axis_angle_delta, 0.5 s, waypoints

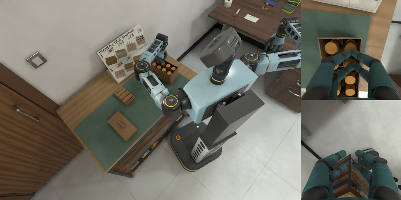R 190 -648 168, 0 0 -100, -95 32 0, 20, tips 19 -18 131, 19 18 131, -19 18 131, -19 -18 131. L 564 37 139, 11 4 -99, 38 -92 0, 0, tips 19 8 130, 19 -5 130, -19 0 129, -19 14 130. Base. Camera -236 411 1148, 46 -12 -88, -46 -88 -12

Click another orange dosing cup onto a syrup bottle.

right position: -0.2 0.1 0.2; rotation: -0.43 -0.88 0.17 0.3; gripper: 2.0; index: 0.0 0.0 0.0; middle: 0.0 0.0 0.0; ring: 0.0 0.0 0.0
left position: 2.4 6.2 0.0; rotation: 0.45 -0.66 -0.60 0.5; thumb: 0.0 -0.1 0.1; index: 0.0 -0.1 0.1; middle: 0.0 -0.4 0.2; ring: 0.0 -0.3 0.1
base: 0.0 -0.1 0.0
